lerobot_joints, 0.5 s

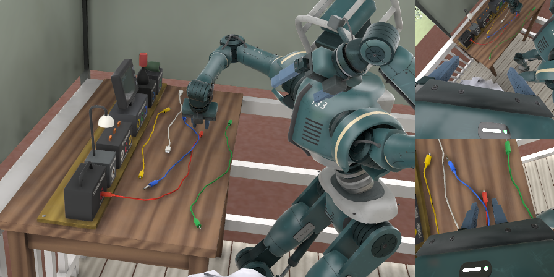R joints 92 70 -103 126 -102 114 170, 311 -385 880, -22 -51 -83, -91 41 -1, 31. L joints 21 115 27 98 -25 88 -58, 308 298 1301, 38 -63 -67, -91 -14 -39, 110. Torso joints 328. Base. Camera 812 1298 1747, -27 -85 -46, -96 26 7
{"right_j1.pos": 92.5, "right_j2.pos": 69.8, "right_j3.pos": -103.3, "right_j4.pos": 125.7, "right_j5.pos": -102.1, "right_j6.pos": 114.0, "right_j7.pos": 169.7, "right_grip.pos": 28, "left_j1.pos": 20.7, "left_j2.pos": 115.5, "left_j3.pos": 26.6, "left_j4.pos": 97.7, "left_j5.pos": -25.3, "left_j6.pos": 87.8, "left_j7.pos": -58.2, "left_grip.pos": 100, "t1.pos": 327.6, "forward.pos": 0.0, "left.pos": 0.0, "turn_left.pos": 0.0}

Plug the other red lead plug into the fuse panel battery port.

{"right_j1.pos": 88.8, "right_j2.pos": 87.2, "right_j3.pos": -106.9, "right_j4.pos": 133.7, "right_j5.pos": -120.4, "right_j6.pos": 101.6, "right_j7.pos": 145.8, "right_grip.pos": 29, "left_j1.pos": 20.6, "left_j2.pos": 115.5, "left_j3.pos": 26.6, "left_j4.pos": 97.6, "left_j5.pos": -25.3, "left_j6.pos": 87.8, "left_j7.pos": -58.3, "left_grip.pos": 100, "t1.pos": 327.6, "forward.pos": 0.1, "left.pos": 0.0, "turn_left.pos": 0.0}
